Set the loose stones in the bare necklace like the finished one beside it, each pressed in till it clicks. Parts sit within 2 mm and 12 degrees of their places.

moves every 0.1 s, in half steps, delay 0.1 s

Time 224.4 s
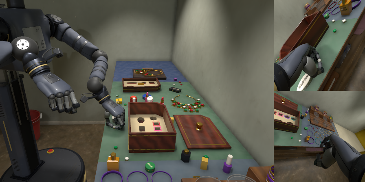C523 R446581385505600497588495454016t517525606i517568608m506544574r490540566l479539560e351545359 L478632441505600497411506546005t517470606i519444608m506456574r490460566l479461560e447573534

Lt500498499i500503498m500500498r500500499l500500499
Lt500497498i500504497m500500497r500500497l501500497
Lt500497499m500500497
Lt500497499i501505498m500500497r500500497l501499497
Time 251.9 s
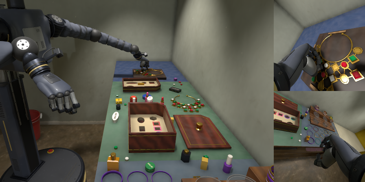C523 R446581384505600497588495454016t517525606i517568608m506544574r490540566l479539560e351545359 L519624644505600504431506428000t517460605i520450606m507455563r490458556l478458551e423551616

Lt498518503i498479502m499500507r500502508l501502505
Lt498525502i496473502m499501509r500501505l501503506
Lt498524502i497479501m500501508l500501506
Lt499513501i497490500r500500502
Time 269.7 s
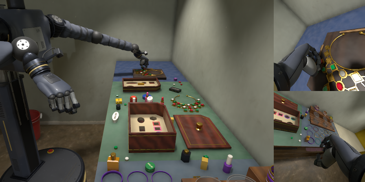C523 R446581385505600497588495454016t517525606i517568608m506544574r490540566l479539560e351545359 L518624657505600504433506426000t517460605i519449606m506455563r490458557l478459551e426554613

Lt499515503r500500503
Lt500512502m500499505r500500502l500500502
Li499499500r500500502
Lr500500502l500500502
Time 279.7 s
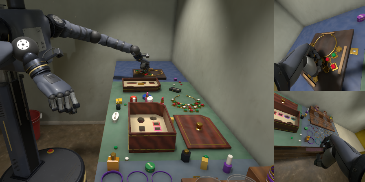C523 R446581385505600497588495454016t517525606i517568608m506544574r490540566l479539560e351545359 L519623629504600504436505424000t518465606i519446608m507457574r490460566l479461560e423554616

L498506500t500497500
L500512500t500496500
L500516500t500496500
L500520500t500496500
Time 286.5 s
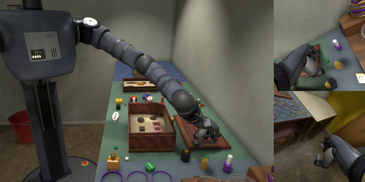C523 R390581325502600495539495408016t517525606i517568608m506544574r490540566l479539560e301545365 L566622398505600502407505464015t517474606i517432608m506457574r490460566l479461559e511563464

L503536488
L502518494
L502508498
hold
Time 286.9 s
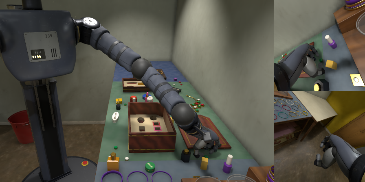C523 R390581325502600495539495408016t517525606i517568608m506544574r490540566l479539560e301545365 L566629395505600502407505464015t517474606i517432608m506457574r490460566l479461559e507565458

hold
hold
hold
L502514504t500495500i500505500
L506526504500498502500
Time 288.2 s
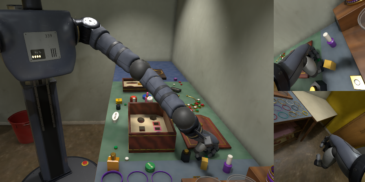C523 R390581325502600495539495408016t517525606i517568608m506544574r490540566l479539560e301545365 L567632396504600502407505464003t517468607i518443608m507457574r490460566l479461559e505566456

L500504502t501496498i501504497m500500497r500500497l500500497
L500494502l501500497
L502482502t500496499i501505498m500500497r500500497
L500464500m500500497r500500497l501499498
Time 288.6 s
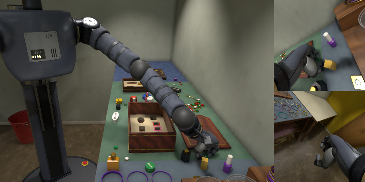C523 R390581325502600495539495408016t517525606i517568608m506544574r490540566l479539560e301545365 L567632396504600502407505464002t518466606i519443608m507457571r490460563l479461556e505566457

L500450504e521480519
L497446516m500500497r500500497l500500498e530480536
L496446536500502500500m500500497l500500498
L492446566500504500500m500500497r500499497l500500498
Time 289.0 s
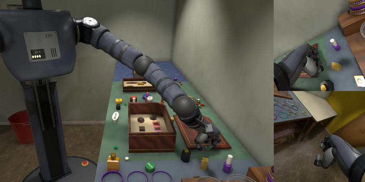C523 R390581325502600495539495408016t517525606i517568608m506544574r490540566l479539560e301545365 L567622398505600502407505464002t518466606i519443608m507457568r491460560l479460554e510563461

L490446594500504500500
L486452609500506500500m500499497l500499498
L483458613500506502500r499499499
L483462613502506502500e519470625
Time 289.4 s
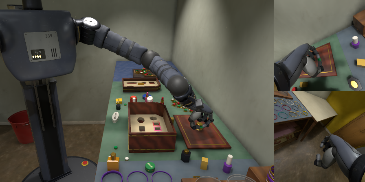C523 R390581325502600495539495408016t517525606i517568608m506544574r490540566l479539560e301545365 L564611418506600501406506467002t518466606i519443608m507456564r491459557l479459552e518562484

L485466613502506500500
L485470617502506500500m500499499r500499499l500499499
L485472617500506502500
L486474609500504502500
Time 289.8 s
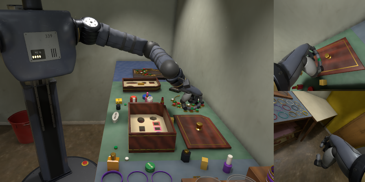C523 R390581325502600495539495408016t517525606i517568608m506544574r490540566l479539560e301545365 L561604442506600502404506472003t518466606i519443608m507455563r490458556l478458551e520555511

L486476597500504502500
L489482578500504502500
L493488558
L496494532502502500500
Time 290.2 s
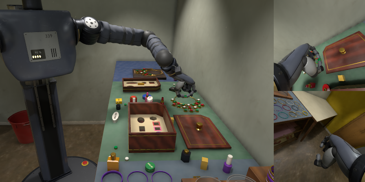C523 R390581325502600495539495408016t517525606i517568608m506544574r490540566l479539560e301545365 L558599461505600501403505475003t518466606i519443608m507455562r490458556l478458550e516543532

hold
hold
hold
hold
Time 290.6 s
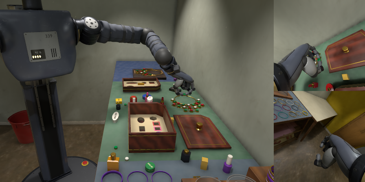C523 R390581325502600495539495408016t517525606i517568608m506544574r490540566l479539560e301545365 L558599464505600502403505475003t518466606i519443608m507455562r490458556l478458550e514540536

B498500496
B493500488
B488500478
R496498502 B483500468
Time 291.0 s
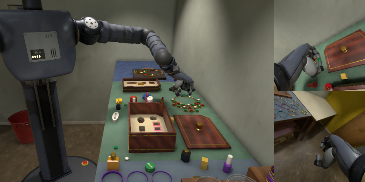C523 R387581326501600495537495407016t517525606i517568608m506544574r490540566l479539560e299545367 L557599461505600502403505477003t518466606i519443608m507455562r490458556l478458550e514540535

R494498502 L496496500 B479501460
L498498498 B474501452
B470502445
B466502439
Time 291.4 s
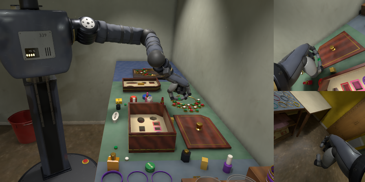C523 R363581335501600495526495404016t517525606i517568608m506544574r490540566l479539560e282545385 L548599449505600501401505489003t518466606i519443608m507455562r490458556l478458550e515541527

R498498504 B463502433
B461503429
L500500500 B458503423
B456504420
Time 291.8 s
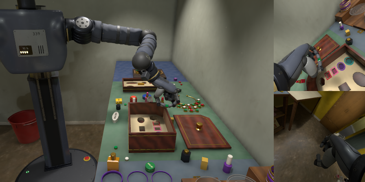C523 R326581357500600495506495400016t517525606i517568608m506544574r490540566l479539560e258545420 L530599430505600500401505510003t518466606i519443608m507455562r490458556l478458550e514541515

B454504418
R498498502 L500498502 B454504416
B453504418
B454504418
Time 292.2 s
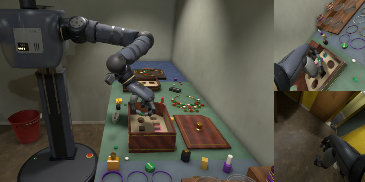C523 R288581392499600495481495402016t517525606i517568608m506544574r490540566l479539560e238545470 L505599413505600499406505534003t518466606i519443608m507455562r490458556l478458550e510541499

B454504419
B456504421
R502500500 B457504424
B460503429
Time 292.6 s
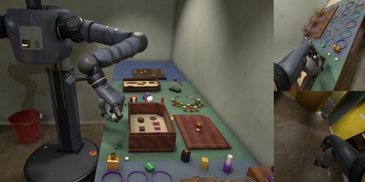C523 R261581435498600495458495409016t517525606i517568608m506544574r490540566l479539560e231544523 L476599403505600497417505555003t518466606i519443608m507455562r490458556l478458550e502541485

B462503435
B465503440
R502500498 L502502500 B469503445
B473502453
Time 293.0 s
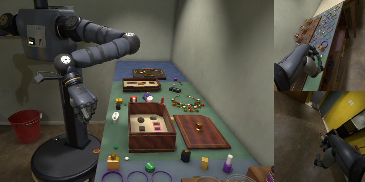C523 R247581474497600496441495419016t517525606i517568608m506544574r490540566l479539560e235544568 L451599400504600496429505571003t518466606i519443608m507455562r490458556l478458550e493541475

R500500496 B478502462
L502502498 B482502469
B487501476
B492501485
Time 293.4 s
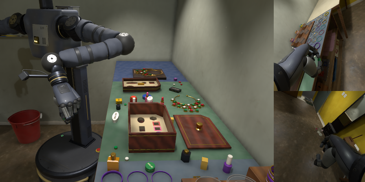C523 R243580497496600496432495427016t517525606i517568608m506544574r490540566l479539560e242545594 L438599401504600496438505578003t518466606i519443608m507455562r490458556l478458550e486541470

R502500496 L502500500
B499501499
B500501505
B500501512
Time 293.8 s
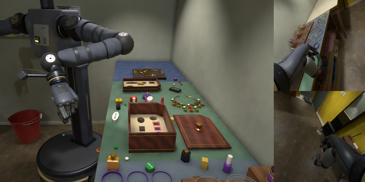C523 R243581499496600496432495427016t517525606i517568608m506544574r490540566l479539560e244545598 L437599402504600496439505579003t518466606i519443608m507455562r490458556l478458550e486540470

R500500502 B500501520
B500501526
L502500500 B500501533
R502500498 B500501538
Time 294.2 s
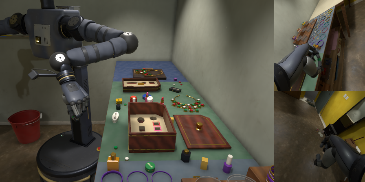C523 R247581491496600496437495423016t517525606i517568608m506544574r490540566l479539560e242545591 L447599406504600496434505575003t518466606i519443608m507455562r490458556l478458550e490540476

L502500500 B500501544
L502500500 B500501550
B500501555
B499501559
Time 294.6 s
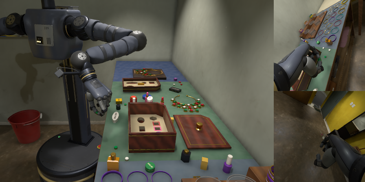C523 R259581473497600496448495415016t517525606i517568608m506544574r490540566l479539560e240546573 L468599417504600497424505565003t518466606i519443608m507455562r490458556l478458550e501540491

L502500502 B499501564
R500500500 B499501569
B500501573
R502500498 B500501575
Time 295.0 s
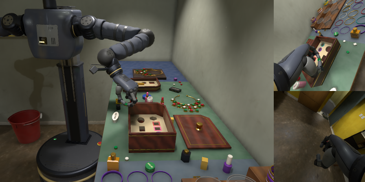C523 R278581451498600495465495406016t517525606i517568608m506544574r490540566l479539560e240546546 L495599437505600498413505549003t518466606i519443608m507455562r490458556l478458550e512540515

B499501578
L500500500500498500500 B499501580
R500498502 B499501583
B499502585
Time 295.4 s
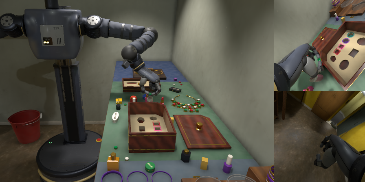C523 R307581430499600495488495401016t517525606i517568608m506544574r490540566l479539560e248546514 L521599467505600499404505527003t518466606i519443608m507455562r490458556l478458550e519540546

B499502586
B499502588
L500500502 B499502588
B499502587
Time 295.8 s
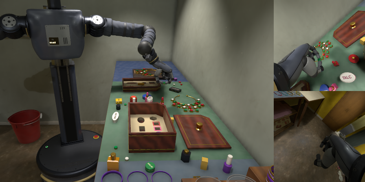C523 R343581416500600495513495401016t517525606i517568608m506544574r490540566l479539560e265546482 L541599506505600500400505501003t518466606i519443608m507455562r490458556l478458550e519540582

B499502587
B499502586
B499502585
B499502582
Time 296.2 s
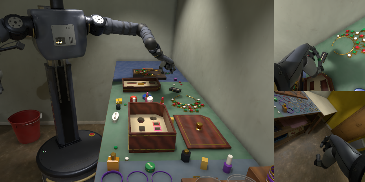C523 R381581412502600495538495408016t517525606i517568608m506544574r490540566l479539560e289546456 L550599549505600502403505476003t518466606i519443608m507455562r490458556l478458550e509540617

B499502579
B499502577
B499502574
B499502570
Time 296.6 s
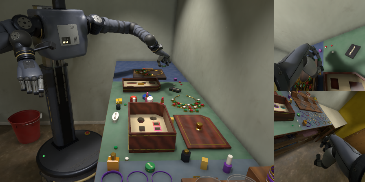C523 R416581416503600496559495419016t517525606i517568608m506544574r490540566l479539560e316546437 L548599589504600503411505454003t518466606i519443608m507455562r490458556l478458550e492540646

B499502566
R498500500 L500500498 B499502561
B499502557
B499502551
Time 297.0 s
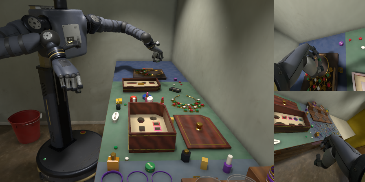C523 R444581426504600496573495432016t517525606i517568608m506544574r490540566l479539560e343546427 L540599621504600504422505438003t518466606i519443608m507455562r490458556l478458550e473540667

B499503546
B498503540
R498500498 L500498498 B498503535
L500498498 B498503530
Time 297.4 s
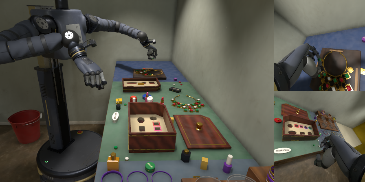C523 R461581435504600497581495442016t517525606i517568608m506544574r490540566l479539560e362546423 L531599641503600504431505428003t518466606i519443608m507455562r490458556l478458550e458540678

B498503525
B498503518
R498500498 L500500498500502500500 B498503512
hold
